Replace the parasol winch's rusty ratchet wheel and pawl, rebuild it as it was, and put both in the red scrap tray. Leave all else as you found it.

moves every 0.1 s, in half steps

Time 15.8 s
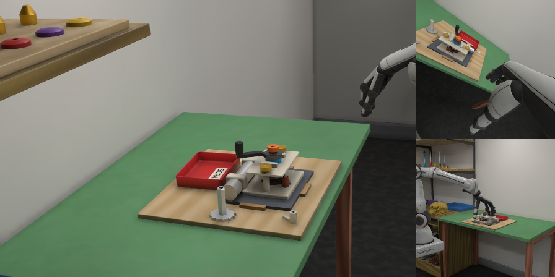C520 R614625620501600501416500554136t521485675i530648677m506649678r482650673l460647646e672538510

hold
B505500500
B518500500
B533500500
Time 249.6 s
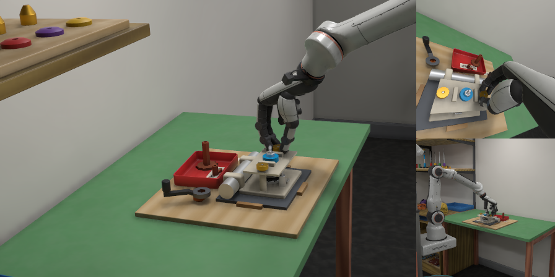C520 R541638616500600500438500579014t521553675i535587678m509590677r486561579l469560572e642537534

R501502498501518498500
hold
hold
Rt511529488i495482493
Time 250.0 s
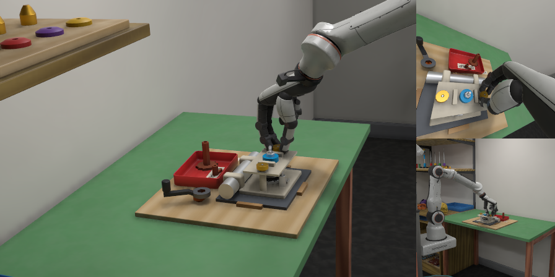C520 R541638616500600500442500581014t520553675i535586678m509590677r486561579l469560572e642537535

Rt509522492i496486495m500488495
Rt503508498i499495499m500496499
Rt500499500i501500500m500501500
Rt500499500i500501500m500501500
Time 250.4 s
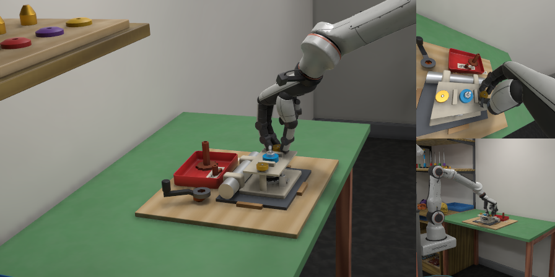C520 R541638616500600500442500581018t519551676i536588678m509592677r486561579l469560572e642537535

Rt500499500i500502500m500501500
Rt501498500i499502500m500502500
Rt501492500i499506500m500505500r500499502l500499502
Rt502482500i500513500m500513500
Rt503477501i500517500m500513501r500497508l501497507
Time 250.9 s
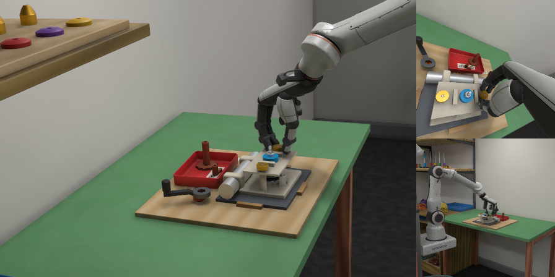C520 R541638616500600500442500582032t519543676i535594678m509599677r486560581l468559574e642537535

Rt503480500i498515500m500507500r500498506l501499504
Rt502487500i498510500m500499500r500496506l501498507
Rt500498500i499503500m500498500r500499508l501499507
Rt499506501i500498501m500496501
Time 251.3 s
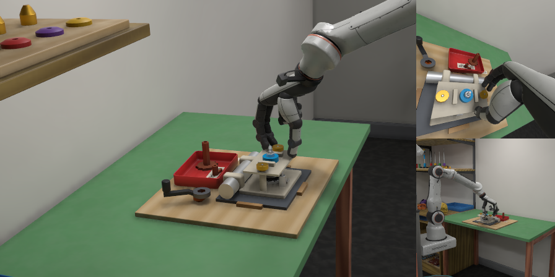C520 R541638615500600500442500582062t523523676i533607677m509605678r486556589l469556581e642537535

R502500501
R502500501500500500500t499505500i500496500m500498500
Ri500498500m500498499
Rt500507499i500496500m500496499r500500497l501500498
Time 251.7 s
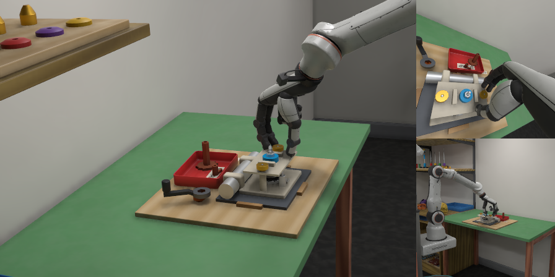C520 R541638616500600500442500582052t521530677i533604678m509601678r486557594l470556585e642537534

Rt501513498i500495499m500494498r500500496l501500496
R501498498t501514498i500493499r500500496
R501480498t500495501i501500500m500504501r500500502l500500502
R497458497t499490502i500502501l500500503
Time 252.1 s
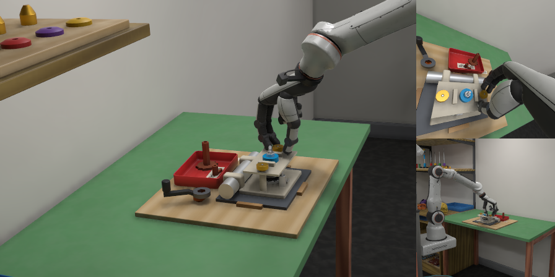C520 R541637615500600500442500582037t522540675i534599677m509597677r486557591l470556582e643537534

R481440488
R459436477502502499500t500497500i500501500
R437466467
R421502458502502499500
